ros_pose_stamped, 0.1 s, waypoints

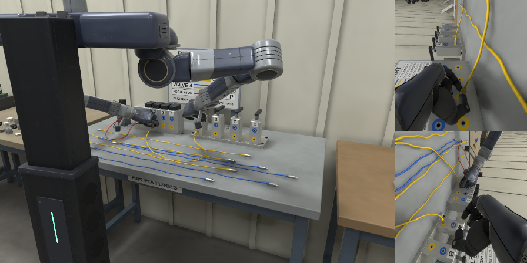R 479 -223 995, 75 -13 -64, 17 98 1, 12, tips 17 28 107, 17 66 108, 7 43 74, -10 40 66, -21 39 59. L 660 55 887, 72 -29 -63, 20 96 -21, 2, tips 20 -34 106, 19 -57 108, 6 -45 63, -10 -43 56, -22 -42 51. Base. Camera -701 -522 1366, 92 23 -33, 24 -97 0
right_pose: {position: {x: 0.4795, y: -0.2233, z: 0.9945}, orientation: {x: 0.080, y: 0.903, z: -0.034, w: 0.421}}
right_gripper: {position: 0.0119}
right_thumb: {thumb_x: 0.0169, thumb_y: 0.0280, thumb_z: 0.1066}
right_index: {index_x: 0.0173, index_y: 0.0664, index_z: 0.1079}
right_middle: {middle_x: 0.0066, middle_y: 0.0433, middle_z: 0.0738}
right_ring: {ring_x: -0.0099, ring_y: 0.0399, ring_z: 0.0658}
right_little: {little_x: -0.0214, little_y: 0.0392, little_z: 0.0595}
left_pose: {position: {x: 0.6602, y: 0.0555, z: 0.8872}, orientation: {x: 0.049, y: 0.902, z: -0.138, w: 0.406}}
left_gripper: {position: 0.0024}
left_thumb: {thumb_x: 0.0195, thumb_y: -0.0337, thumb_z: 0.1063}
left_index: {index_x: 0.0188, index_y: -0.0568, index_z: 0.1076}
left_middle: {middle_x: 0.0062, middle_y: -0.0454, middle_z: 0.0628}
left_ring: {ring_x: -0.0098, ring_y: -0.0434, ring_z: 0.0564}
left_little: {little_x: -0.0222, little_y: -0.0416, little_z: 0.0508}
base: {forward: 0.0000, left: 0.0000, turn_left: 0.000}

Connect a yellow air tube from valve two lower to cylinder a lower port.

right_pose: {position: {x: 0.4802, y: -0.2233, z: 0.9941}, orientation: {x: 0.080, y: 0.903, z: -0.034, w: 0.421}}
right_gripper: {position: 0.0120}
right_thumb: {thumb_x: 0.0167, thumb_y: 0.0270, thumb_z: 0.1060}
right_index: {index_x: 0.0171, index_y: 0.0667, index_z: 0.1077}
right_middle: {middle_x: 0.0066, middle_y: 0.0434, middle_z: 0.0739}
right_ring: {ring_x: -0.0099, ring_y: 0.0403, ring_z: 0.0661}
right_little: {little_x: -0.0206, little_y: 0.0391, little_z: 0.0586}
left_pose: {position: {x: 0.6627, y: 0.0554, z: 0.8861}, orientation: {x: 0.044, y: 0.900, z: -0.135, w: 0.411}}
left_gripper: {position: 0.0059}
left_thumb: {thumb_x: 0.0184, thumb_y: -0.0307, thumb_z: 0.1068}
left_index: {index_x: 0.0183, index_y: -0.0598, index_z: 0.1076}
left_middle: {middle_x: 0.0062, middle_y: -0.0455, middle_z: 0.0627}
left_ring: {ring_x: -0.0099, ring_y: -0.0426, ring_z: 0.0572}
left_little: {little_x: -0.0220, little_y: -0.0416, little_z: 0.0507}
base: {forward: 0.0005, left: -0.0001, turn_left: 0.000}
